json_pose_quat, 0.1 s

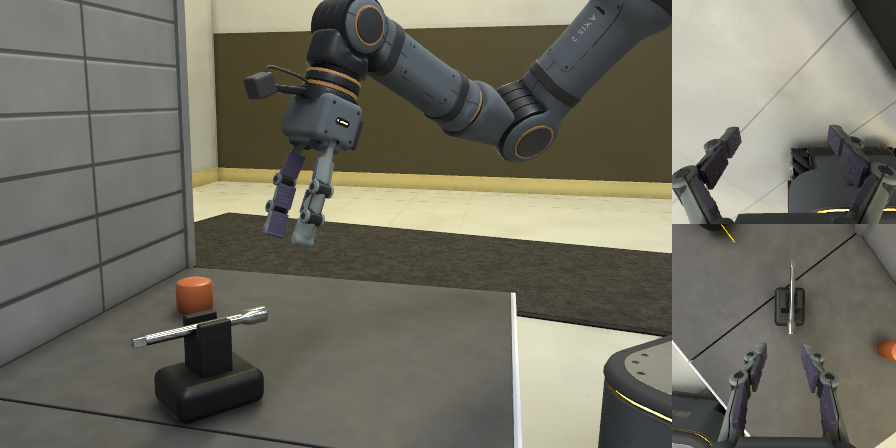R 531 -353 187, 34 3 -94, 11 -99 1, 46. L 422 216 14, 0 0 -100, 0 -100 0, 106. Camera 824 255 326, -49 -85 -20, -87 50 0
{"right": {"position": [0.531, -0.353, 0.187], "rotation": [0.007, -0.983, -0.056, -0.174], "gripper": 0.046}, "left": {"position": [0.422, 0.216, 0.014], "rotation": [0.001, -1.000, 0.000, 0.001], "gripper": 0.106}}

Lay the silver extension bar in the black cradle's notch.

{"right": {"position": [0.506, -0.345, 0.204], "rotation": [0.010, -0.984, -0.057, -0.171]}}
